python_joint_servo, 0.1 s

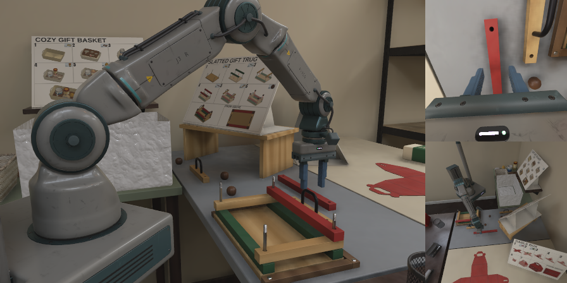R joints 34 52 10 78 -10 51 -69, 597 -295 45, 0 -1 -100, -73 68 0, 46. Torso joints 605. Base. Camera -311 -479 350, 86 47 -20, 48 -88 -2
arm.servo_j([0.601, 0.903, 0.168, 1.369, -0.182, 0.886, -1.198])
arm.gripper.move(0.046)
torso.move(0.605)
base.move(0.000, 0.000, 0.000)

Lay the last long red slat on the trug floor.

arm.servo_j([0.599, 0.943, 0.162, 1.369, -0.188, 0.844, -1.195])
